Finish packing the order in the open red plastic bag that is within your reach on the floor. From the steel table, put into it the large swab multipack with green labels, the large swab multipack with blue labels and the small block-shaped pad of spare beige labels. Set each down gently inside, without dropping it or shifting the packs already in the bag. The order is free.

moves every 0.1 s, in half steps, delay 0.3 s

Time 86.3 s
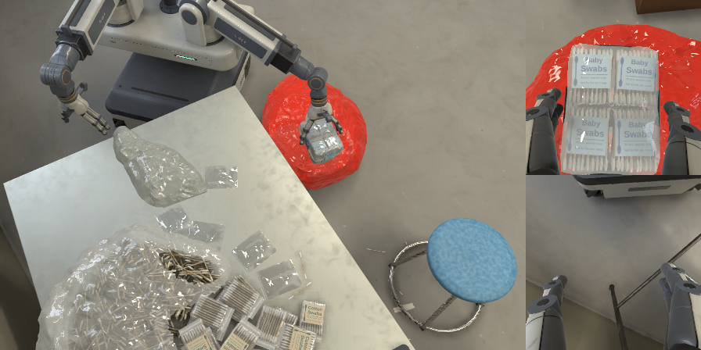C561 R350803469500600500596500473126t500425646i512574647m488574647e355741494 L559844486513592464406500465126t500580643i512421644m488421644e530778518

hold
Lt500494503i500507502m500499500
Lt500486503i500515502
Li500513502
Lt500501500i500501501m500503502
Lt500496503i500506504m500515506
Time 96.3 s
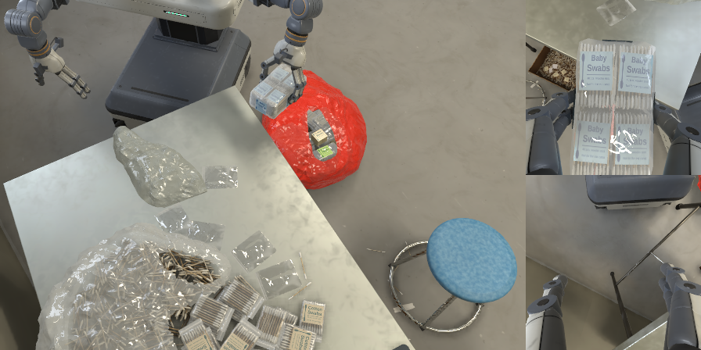C561 R350754469500600500596500473126t500425646i512574647m488574647e355693494 L511740455472590465423501563089t500554645i512448646m488447647e512687495

L426528478505534494500t500483500i500516499m500509500
L430536479504528495500i500517499m500510500
L440540479502520497500t500482499m500511500
L457538484t500483500m500509501
L474532488500504500500t500485500i500515500m500508501
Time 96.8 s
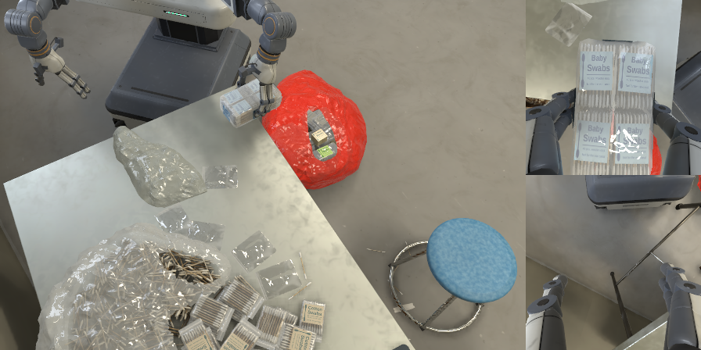C561 R350754469500600500596500473126t500425646i512574647m488574647e355693494 L491745449468593480447500584088t500554646i512449647m488448648e499690484

L489524494t500487500i500513500m500506500
L497516500t500489500
L499510502t500490500i500512500m500505500
L500506500i500511500m500504500
Lt500492500i500510500m500503500
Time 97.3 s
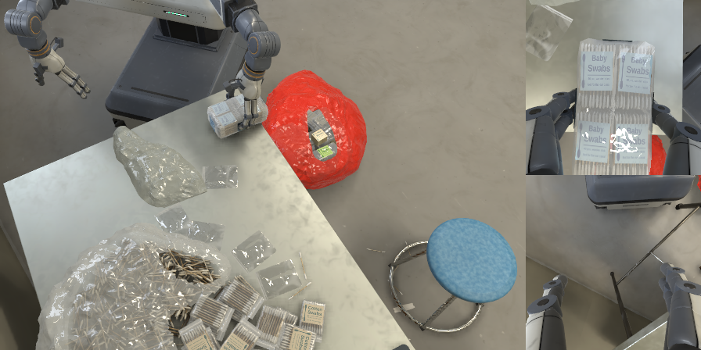C561 R350754469500600500596500473126t500425646i512574647m488574647e355693494 L483755446468593483453500588086t500553645i512450646m488449648e491697479

Li500509500m500502500
Lt500493500
Lm500502500
Lt500494500i500507500m500502500
Lt500498500i500502500m500501500
Lt500500501i500499500m500499500
Lt500501500i500498500m500498500
Lt500502500i500497500m500497500
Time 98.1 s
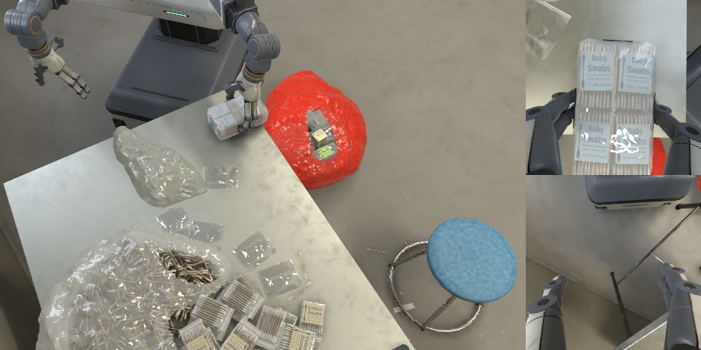C561 R350754469500600500596500473126t500425646i512574647m488574647e355693494 L483756446468593482453500588089t500555645i512449646m488448647e491699479

Lt500503500i500497500m500496500
Lt500511500i500488500m500487500
Lt500519499i500481500m500480498
Lt500519498i500481499m500481497
Lt500510499m500490498
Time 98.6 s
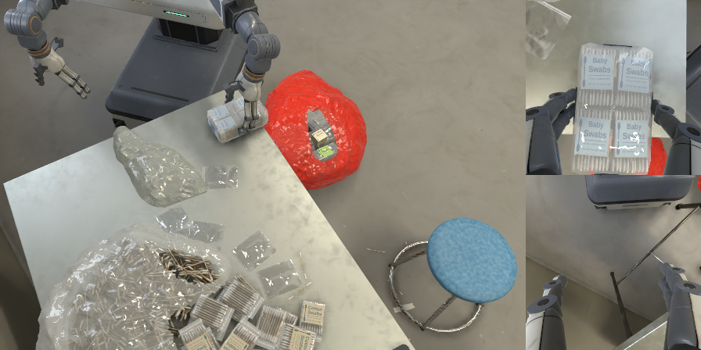C561 R350754469500600500596500473126t500425646i512574647m488574647e355693494 L483756446468593482452500588098t500559645i512444646m488443647e491698479

Li500496499
hold
hold
hold
hold
hold
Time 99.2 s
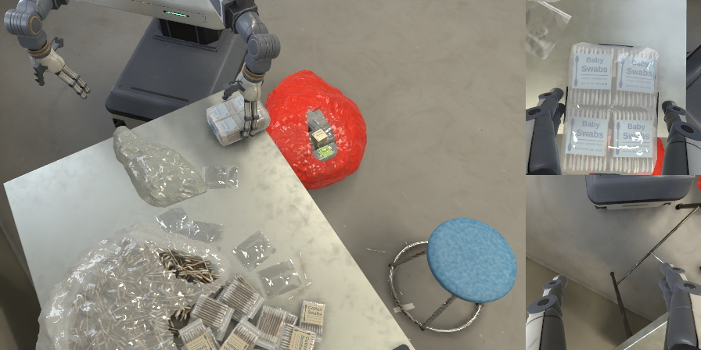C561 R350754469500600500596500473126t500425646i512574647m488574647e355693494 L483756446468593482452500588126t500578644i512423645m488423645e491698479

Lt500499501i500501501m500501501
L502492504
L505484504
L508472506t500499500i500501500
L511460506
L512448504
L510440493500498500500t500495501i500505501m500506501
L503436472500494500500t500487501i500512501m500514501
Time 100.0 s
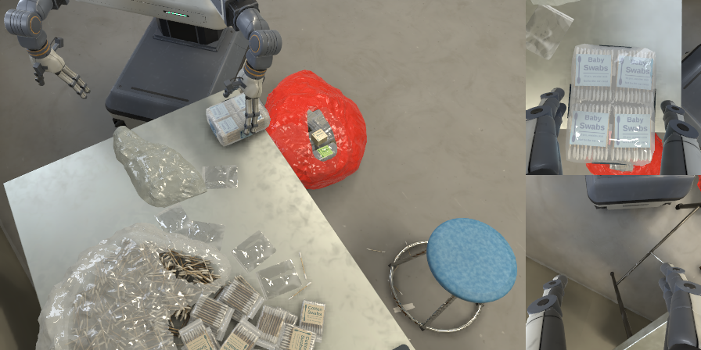C561 R350754469500600500596500473126t500425646i512574647m488574647e355693494 L484752447468593482453500588126t500577645i512425646m488424646e492696480

L498438450499490502500i500513500m500512500
L493450424497484500500t500490500i500511500m500510500
L487464405494476501500t500493499i500510499m500510499
L484478392494472501500t500494500i500511500m500511500
L483488391493470502500t500494500i500512500m500511500
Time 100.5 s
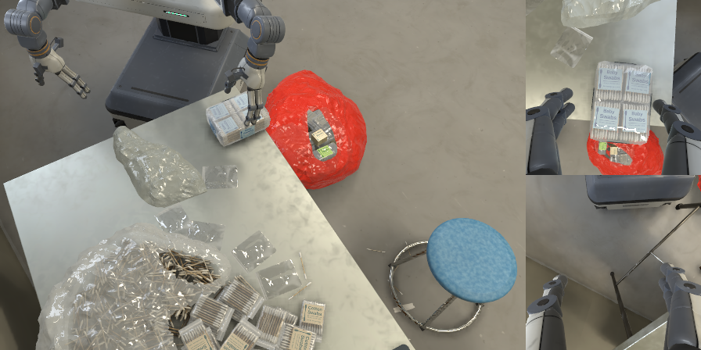C561 R350754469500600500596500473126t500425646i512574647m488574647e355693494 L485738440468593480448500585110t500565646i512437647m488437647e494685475

L481496390494470501500t500494500i500512500m500512500
L478500390493468500500t500493500i500512500m500511500
L477506389493468500500t500492500i500505500m500510500
L475510391493468500500t500491500i500505500m500505500
L474514392493468500500t500491500i500504500m500504500
